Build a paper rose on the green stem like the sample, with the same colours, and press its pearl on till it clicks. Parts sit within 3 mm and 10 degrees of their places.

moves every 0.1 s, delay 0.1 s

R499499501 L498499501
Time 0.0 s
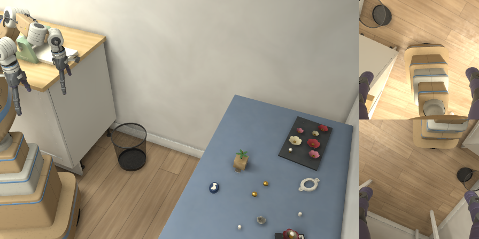C543 R347719511500600500493500600126t500426646i500574647e302660477 L369744574500600500507500400126t500575646i500426647e319677605

B501500500
B505499500
B510499500
B514498500
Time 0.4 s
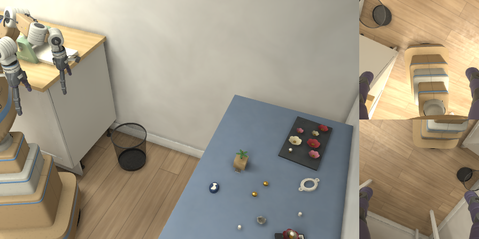C543 R349719511500600500493500600126t500426646i500574647e305660478 L370743574500600500507500400126t500575646i500426647e322677605

B519497500
R498499500 L499499500 B523496500
B527496500
B531496500
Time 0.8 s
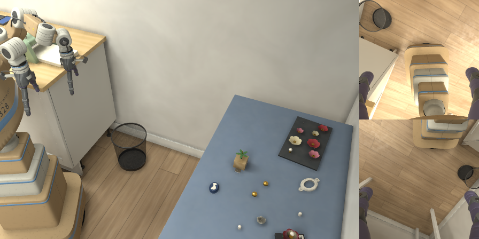C543 R357719510500600500493500600126t500426646i500574647e311660477 L379744574500600500507500400126t500575646i500426647e328677604

B534495500
B538494500
B541494500
B543494500
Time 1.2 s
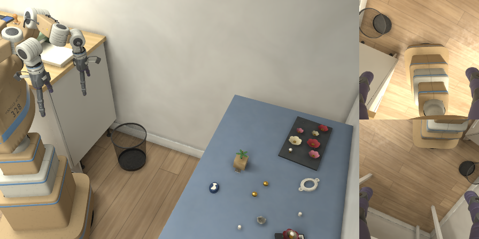C543 R372719509500600500493500600126t500426646i500574647e326660475 L394744572500600500507500400126t500575646i500426647e343677603

B545494500
B547493500
B548493500
B548493500
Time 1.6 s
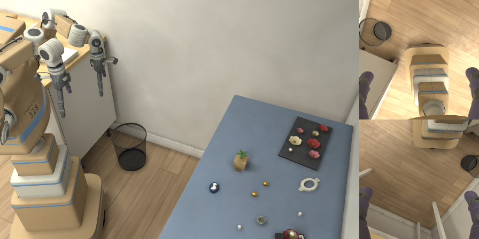C543 R395719507500600500493500600126t500426646i500574647e351660474 L417744571500600500507500400126t500575646i500426647e368677601

B548493500
B546493500
B546493500
B545494500
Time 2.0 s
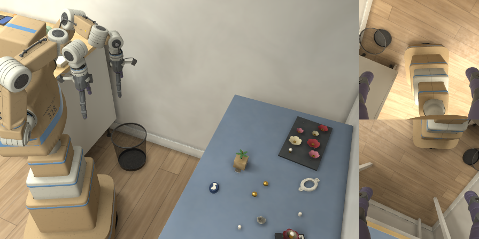C543 R413719505500600500493500600126t500426646i500574647e366660472 L435744569500600500507500400126t500575646i500426647e383677600

B543494500
B541494500
B538495500
B534495500
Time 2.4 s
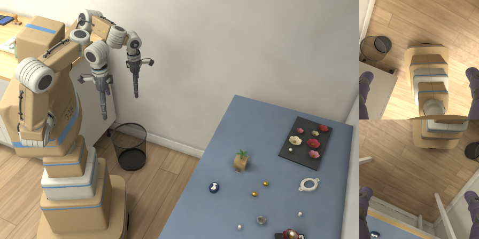C543 R432719504500600500493500600126t500426646i500574647e386660471 L454744568500600500507500400126t500575646i500426647e403677598

B531495500
B527496500
B522497500
B519497500
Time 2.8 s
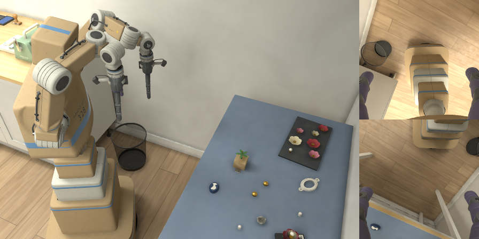C543 R446719503500600500493500600126t500426646i500574647e402660469 L468744567500600500507500400126t500575646i500426647e419677597

B515498500
B509499500
B505499500
B503500498
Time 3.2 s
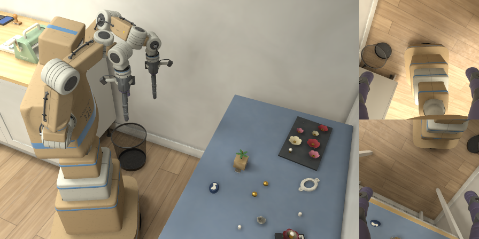C543 R451719503500600500493500600126t500426646i500574647e406660469 L473744566500600500507500400126t500575646i500426647e423677597

B504502493
B509504485
B514506477
B519508470
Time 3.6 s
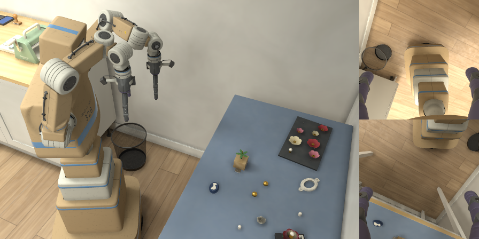C543 R453719501500600500498500600126t500426646i500574647e407660470 L477744564500600500502500400126t500575646i500426647e430677596

B524510463
B529511456
B532512451
B536513445
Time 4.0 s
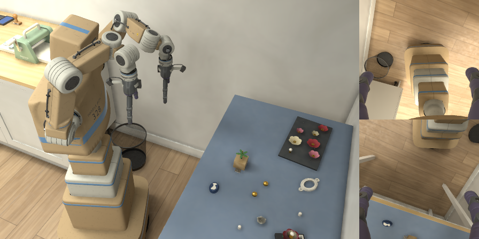C543 R459719497500600500511500599126t500426646i500574647e410660471 L491744556500600500490500401126t500575646i500426647e448677594

B539514439
B542515435
B544516432
B547517428
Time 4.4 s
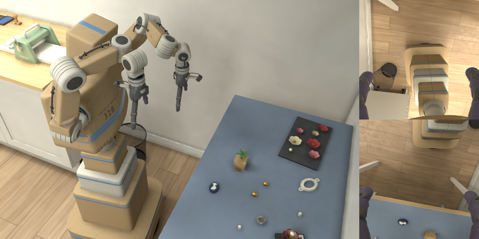C543 R466719488500600500530500596126t500426646i500574647e413660473 L509744540500600500471500404126t500575646i500426647e474677585

B548517426
B549517425
R499499500 B548517426
B548517426
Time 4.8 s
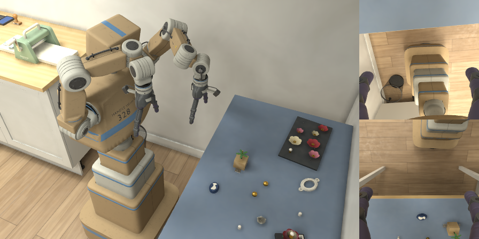C543 R473719476500600500550500586126t500426646i500574647e417660473 L527744517500600500450500414126t500575646i500426647e502677569

B548517427
B546516430
B544515432
B541515436
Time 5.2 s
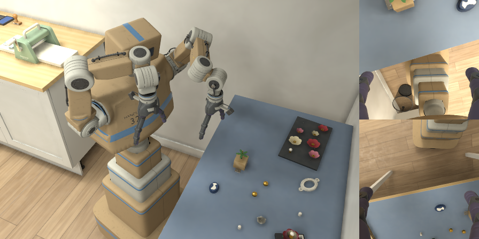C543 R477719464500600500568500574126t500426646i500574647e421660473 L538744492500600500432500426126t500575646i500426647e525677549

B539515439
B537513444
B533512450
B529511456
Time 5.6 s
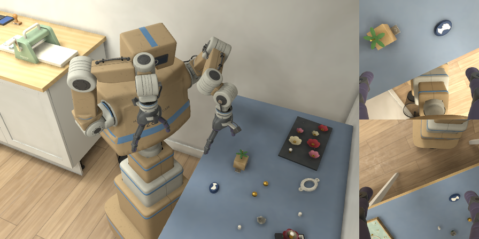C543 R477719455500600500578500562126t500426646i500574647e424660473 L542744473500600500422500438126t500575646i500426647e537677533

B524509462
B519507470
B514506478
B510504484
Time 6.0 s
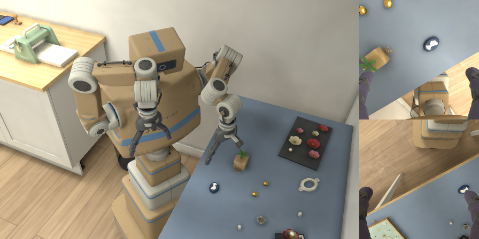C543 R477719449500600500584500554126t500426646i500574647e426660472 L543744460500600500416500446126t500575646i500426647e546677519

B505502492
hold
hold
hold
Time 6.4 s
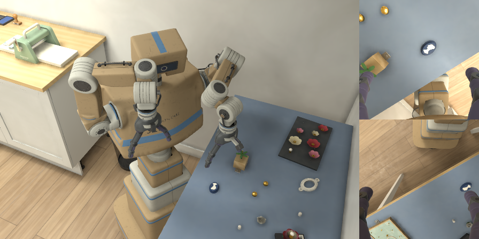C543 R477719447500600500586500552126t500426646i500574647e427660472 L543744457500600500414500448126t500575646i500426647e548677515

hold
hold
R500498501 L500498502
R500495502e502496500 L500495502e499496500
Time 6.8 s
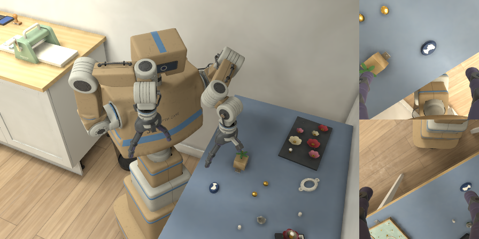C543 R477719447500600500586500552126t500426646i500574647e427660472 L543744457500600500414500448126t500575646i500426647e548677515

R500491502e501492499 L500491502e499491501
R499487502e501488499 L500487502e499487501
R499484502e502485499 L500484502e498484501
R500480502e502482500 L500480501e498481501
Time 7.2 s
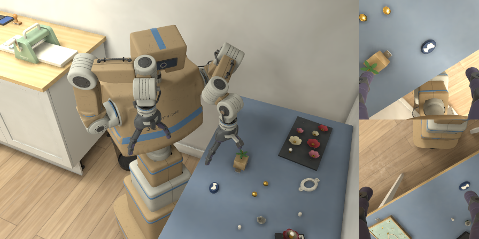C543 R477714448500600500586500552126t500426646i500574647e427655472 L543738457500600500415500448126t500575646i500426647e547671516

R500477501e504479502 L500477501e497479501
R500474501e506478505 L499474502e495478501
R500473502e508479508 L500473502e495479501
R500475502e505479504 L500476501e497480501
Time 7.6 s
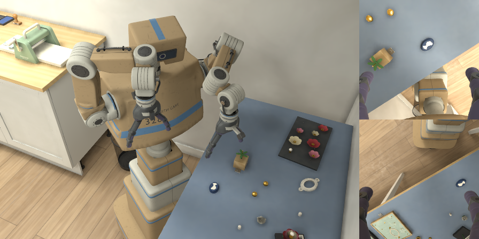C543 R477704447500600500586500552126t500426646i500574647e428648474 L543729457500600500414500448126t500575646i500426647e546663517

R500478502e503480501 L500478502e498480500
R500478501e503480501 L500478501e499480500
R500480501e501481498 L500479501e500481500
R500479501e501480498 L500479502e500480500
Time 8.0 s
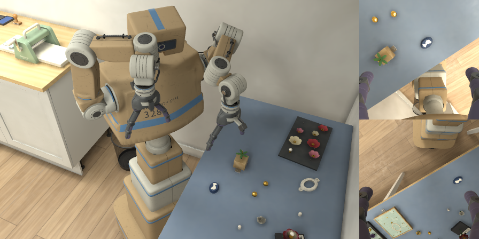C543 R477695448500600500586500552126t500426646i500574647e429639476 L543720457500600500415500448126t500575646i500426647e544654518

R500478501e502480499 L500478502e499480500
R500477502e503479501 L500477502e498480500
R500479502e502480499 L500479502e499481499
R500479502e501480498 L500479502e500480499
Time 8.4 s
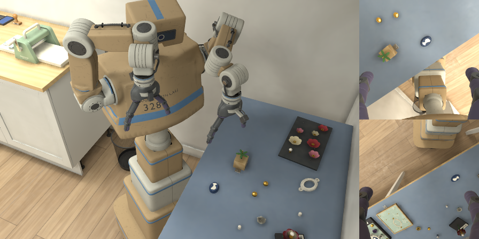C543 R477685447500600500586500552126t500426646i500574647e429630476 L543710457500600500414500448126t500575646i500426647e544644518

R500479501e502480499 L500479501e499481499
R500478501e502479499 L500478501e499480499
R499478502e502480500 L499478502e499480499
R499478502e502480499 L500479502e500480500
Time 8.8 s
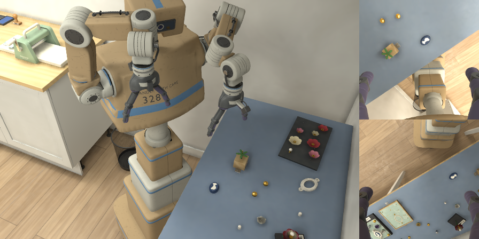C543 R477677447500600500586500552126t500426646i500574647e429620476 L543701457500600500415500448126t500575646i500426647e544635519

R500477502e503479500 L500477502e499480500
R500479502e502480499 L500478502e500481499
R500478502e503480500 L500477501e499480499
R500479501e502480498 L500480501e500481499
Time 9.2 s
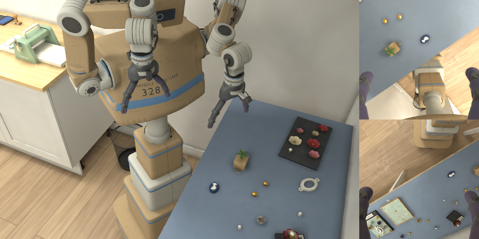C543 R477666448500600500586500552126t500426646i500574647e429609476 L543691457500600500414500448126t500575646i500426647e544623519

R500479501e502480499 L500479502e500480499
R500479502e502480500 L500478502e500480499
R500478502e502480500 L500478502e499480499
R500479502e502480498 L500479502e500480499
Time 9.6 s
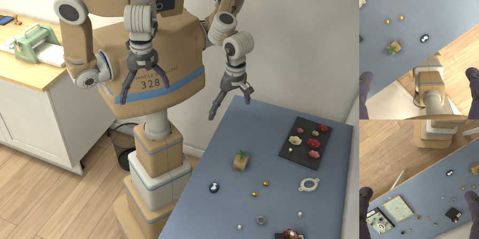C543 R477657447500600500586500552126t500426646i500574647e429600476 L543682457500600500414500448126t500575646i500426647e544614520

R500478502e502480499 L500478502e499480499
R499478502e503480500 L500478502e499481499
R499479502e502480499 L499479502e499481499
R500479502e502480498 L499479502e500480499
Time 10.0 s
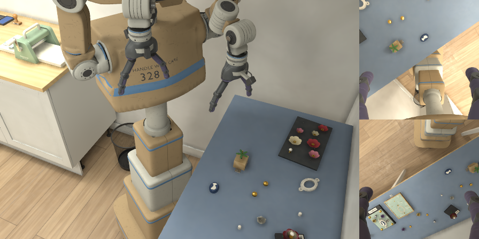C543 R477648447500600500586500552126t500426646i500574647e429591476 L543673457500600500415500448126t500575646i500426647e544605520

R500479501e502480499 L500479502e500481499
R500479501e502480499 L501478501e500480499
R500481502e500481496 L500480502e500480499
R500484502e498482491 L499484502e502482498
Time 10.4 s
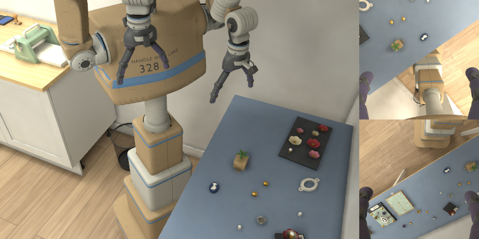C543 R477641447500600500586500552126t500426646i500574647e429584476 L544665457500600500414500448126t500575646i500426647e544598520

R499487502e498485491 L500488502e502485498
R499492502e500492495 L500492502e501491499
R500496502e502497499
hold
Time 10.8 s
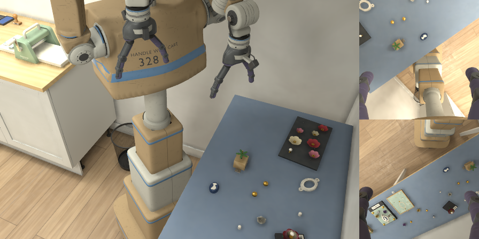C543 R477636447500600500586500552126t500426646i500574647e427578473 L543661457500600500415500448126t500575646i500426647e544591521

hold
L506502500500494506500t500497500i500504500
L513507497499487513500t500491501i500507501
L521513494499481519500t500492503i500512504
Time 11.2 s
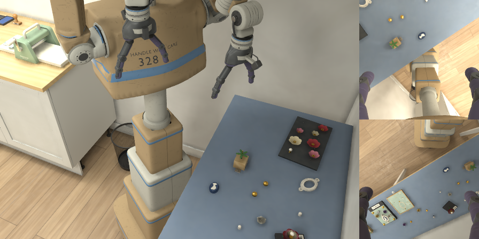C543 R476636447500600500586500552126t500426646i500574647e428578473 L545662457494600500418495443126t500573646i500428647e547591520

L525517492500478524500t500497500i500503500
L525518492501476526500t500499499i500502499
L524518492501475526500t500500498i500499498
L522517492501476525500t500498499i500501499
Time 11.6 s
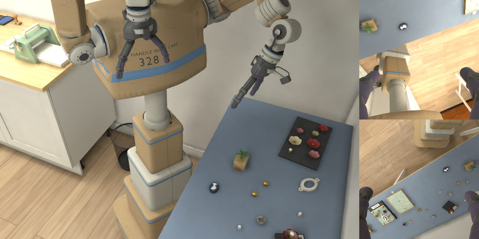C543 R477636447500600500586500552126t500426646i500574647e428578473 L554670452461592493448472420115t500567647i500435648e570601519

L520518492502476525500t500498500i500503500
L519517491502477524500t500486502i500521502
L519518491502477524500t500498500i500501500
L519518492502478523500t500493501i500510501
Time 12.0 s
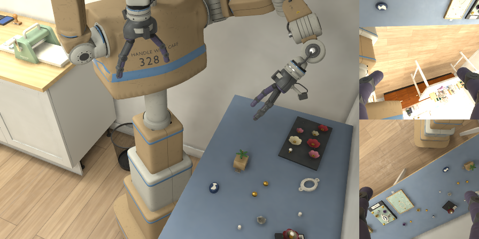C543 R477636448500600500586500552126t500426646i500574647e427578473 L563678447435572477492463407097t500559647i500445648e590619523

L519518492503479522500t500506498i500491498
L518517492503480521500t500504499
L517517493503479522500
L517516494504479521500
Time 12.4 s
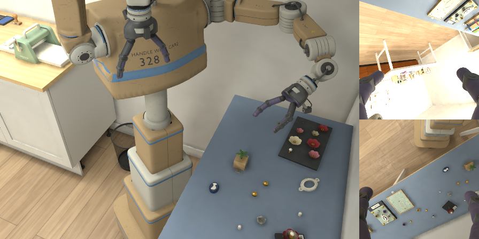C543 R477636448500600500586500552126t500426646i500574647e427578473 L572686443425550458532472410106t500563646i500440647e601638529

L517517494504480521500
L517517495504481520500
L517516496504481519500
L517516496504481519500
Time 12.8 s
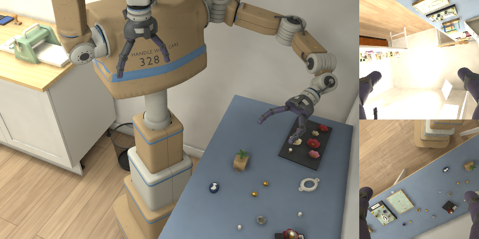C543 R477636448500600500586500552126t500426646i500574647e427578473 L580693439428531438563493423109t500563646i500438647e605656537

L516515497504481519500
L517515498504481520500
L517514499504482520500
L517515500504482520500
